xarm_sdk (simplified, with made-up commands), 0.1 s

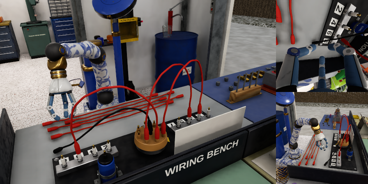R 500 -276 152, 37 -8 -92, 90 -20 38, 39, tips 0 -27 146, 24 14 147, -24 14 147. Base. Camera 1258 -283 592, -82 36 -45, 42 91 -4
arm.set_servo_cartesian([499.7, -275.9, 152.2, 157.5, -0.1, 77.4])
arm.set_gripper_position(231)
arm.move_thumb(0.0, -26.9, 146.4)
arm.move_index(23.9, 13.5, 146.9)
arm.move_middle(-23.6, 13.9, 146.8)
base.move(0.0, 0.0, 0.0)

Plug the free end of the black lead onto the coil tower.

arm.set_servo_cartesian([494.2, -318.0, 142.9, 159.1, -7.0, 70.8])
arm.set_gripper_position(232)
arm.move_index(24.5, 14.2, 146.6)
arm.move_middle(-24.2, 13.4, 146.5)
base.move(0.1, 0.0, 0.0)
